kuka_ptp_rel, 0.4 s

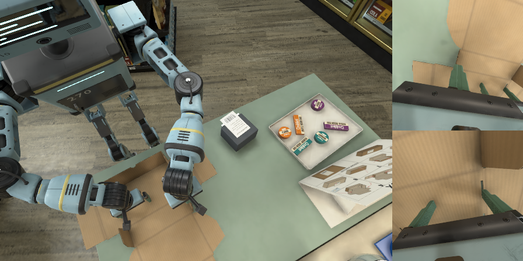R joints 116 12 -113 74 -84 67 -120, 560 -59 795, 0 0 -100, 2 -100 0, 110. L joints 113 15 -88 54 -95 86 -139, 659 139 896, 5 0 -100, 3 -100 0, 0. Torso joints 401. Base. Camera 833 140 1703, -44 17 -88, 48 88 -7

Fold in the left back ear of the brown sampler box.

L: PTP_REL {A1 -0.18, A2 -0.11, A3 -0.06, A4 -0.12, A5 -0.08, A6 -0.18, A7 0.00}
